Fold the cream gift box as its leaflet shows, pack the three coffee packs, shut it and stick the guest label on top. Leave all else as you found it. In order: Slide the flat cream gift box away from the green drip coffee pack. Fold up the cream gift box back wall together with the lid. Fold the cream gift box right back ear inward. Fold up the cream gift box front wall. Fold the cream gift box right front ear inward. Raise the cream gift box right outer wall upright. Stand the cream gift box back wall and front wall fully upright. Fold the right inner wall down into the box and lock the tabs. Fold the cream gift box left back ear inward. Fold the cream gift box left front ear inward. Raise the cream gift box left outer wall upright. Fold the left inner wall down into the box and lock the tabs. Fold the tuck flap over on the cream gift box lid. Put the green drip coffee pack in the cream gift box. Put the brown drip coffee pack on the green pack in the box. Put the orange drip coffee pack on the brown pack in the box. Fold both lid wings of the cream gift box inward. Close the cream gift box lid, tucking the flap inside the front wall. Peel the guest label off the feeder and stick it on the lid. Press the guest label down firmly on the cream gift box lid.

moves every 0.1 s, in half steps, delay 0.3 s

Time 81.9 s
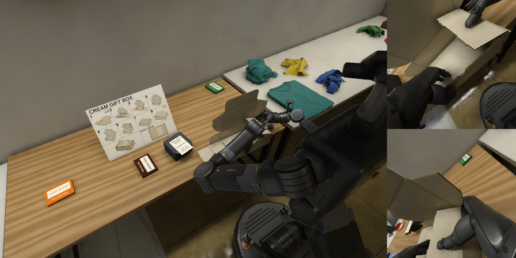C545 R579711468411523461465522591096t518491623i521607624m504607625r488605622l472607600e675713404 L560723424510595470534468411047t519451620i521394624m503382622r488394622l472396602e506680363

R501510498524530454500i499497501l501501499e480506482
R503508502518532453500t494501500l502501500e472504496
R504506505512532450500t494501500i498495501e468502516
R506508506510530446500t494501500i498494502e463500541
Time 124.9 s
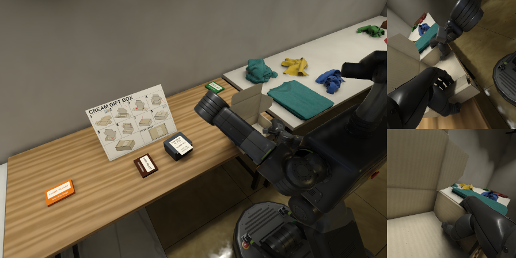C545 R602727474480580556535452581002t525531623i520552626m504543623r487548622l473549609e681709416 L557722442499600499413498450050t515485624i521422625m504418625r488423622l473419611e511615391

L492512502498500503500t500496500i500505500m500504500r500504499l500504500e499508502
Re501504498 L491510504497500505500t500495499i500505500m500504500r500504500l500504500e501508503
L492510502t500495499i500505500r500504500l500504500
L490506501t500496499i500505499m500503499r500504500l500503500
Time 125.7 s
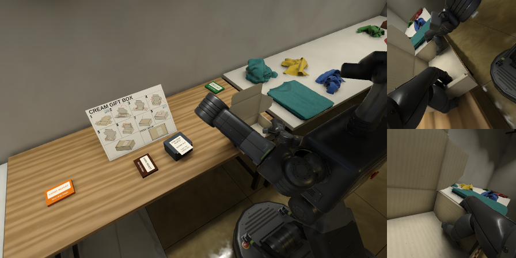C545 R602727474480580556535452581002t525531623i520552626m504543623r487548622l473549609e681709416 L554727442495600497414494450031t516474623i521428625m504426625r488430622l473429609e510618392

L489500496507498483500t500495499i500507499m500504499l500501500
L488498498509500484500t500495499i500508499r500503499l500502500
L488498498508500486500t500494499i500510499m500506499r500504499
L489498499507500488500t500494499i499511498l500501500
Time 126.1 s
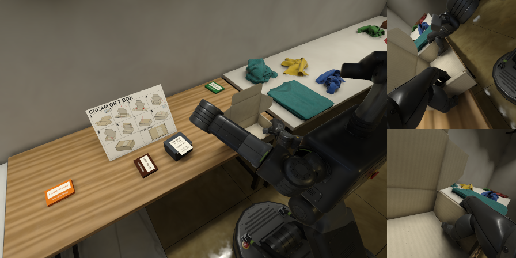C545 R602727474480580556535452581002t526531623i520552626m504543623r487548622l473549609e681709416 L553727442503600501414503450027t516470623i521428625m504427625r488429622l473431609e502624385

L491498500505498491500t500493498i499512497m500507498
L491498500505498496500t500492498i499514497m500508498r500504499
Lt501491498r500505499
Lt501490497i500514497m500508498l500502500
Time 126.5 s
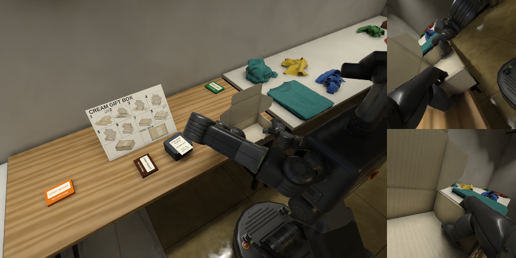C545 R602727474480580556534452581002t526530623i520552626m504543623r487548622l473549609e681709416 L552726441512599506414513451024t516467622i521428626m504428626r487429622l473431609e498629380

Lt501489497i500514497m500508498l500502500
L496498502t501488496i500514496m500508498r501504499
Lt501487496i499514496r501504499
Lt501486495i499514496m501507498l500501500
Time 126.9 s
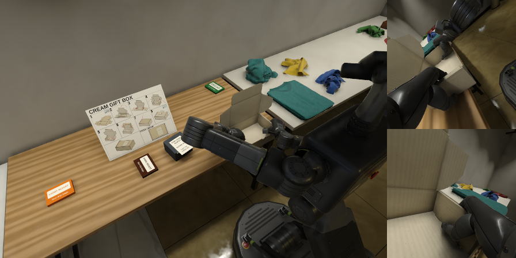C545 R602727474480580556534452581002t526530623i520552626m504543623r487548622l473549609e681709416 L552726441513599508414515451017t516464622i521432626m504431625r487431622l472432609e497631378

Lt502484494i499514496m501507498r500503499l500501500
Lt502484494i499514496m500507498l500502500
Lt502483493i499514496
Lt502482492i499514495m500506498r500502500
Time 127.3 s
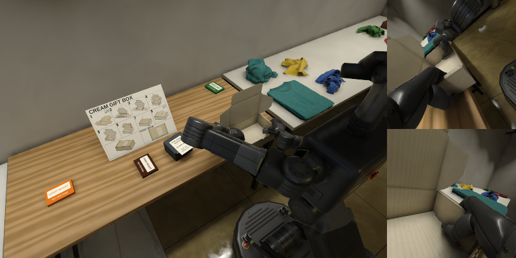C545 R602727474480580556534452581002t526530623i520552626m504543623r487548622l473549609e681709416 L551727441513599508415515450013t516463622i521435625m504434625r488434621l473433609e497631378

Lt503480491i500514495m500506498l500502500
Lt503480491i500514495m500506498
Lt503479491r500502500
Lt503478490i499513495m501506498l500502500
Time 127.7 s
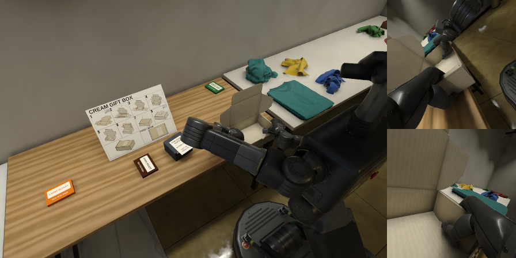C545 R602727474480580556535452581002t526531623i520552626m504543623r487548622l473549609e681709416 L551726441513599508415516450006t515460621i520440624m504438624r488436621l473435609e497631378

Lt503476489i499514495r500502500
Lt503475488i499515494m500507497r500502500
Lt504474487i499516494m500508497r500503499l500502500
Lt504473486i500517493
Lt504472485i500517493
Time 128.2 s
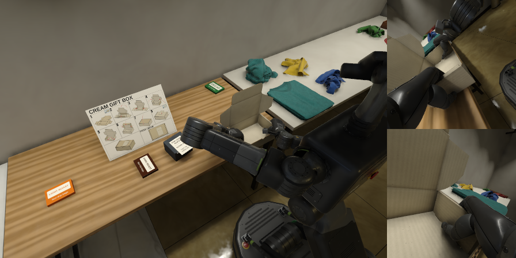C545 R602727474480580556535452581002t526531623i520552626m504543623r487548622l473549609e681709416 L551726441513599508415515450003t515459622i520441624m504440624r488439621l472437609e497630378

L502498504503500502500t503476488i499515494m500507497r500502500
L502496504513498510500t502482492i499511496m500505498r500501500
L503494506521498519500t502486495i500509497m500504499
L503494506526496524500t502489496i500507498m501503499
L503496506529496526500t501491497i499506499
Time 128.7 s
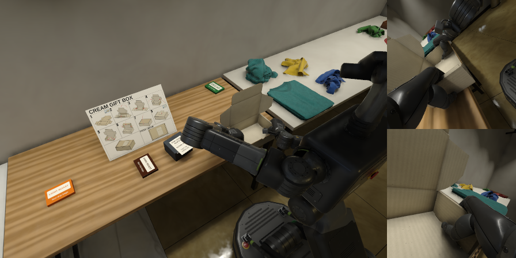C545 R602727474480580556535452581002t526531623i520552626m504543623r487548622l473549609e681709416 L551726441510599511414515451004t515460622i521441625m504441624r488439621l472438609e497630377

L502496504531498527500t500491497i499504499m500502499r500500501
L502496505531498527500t500492498
L502496505529498526500t500490497m500503499r500501500
L503498506529496526500r500502499
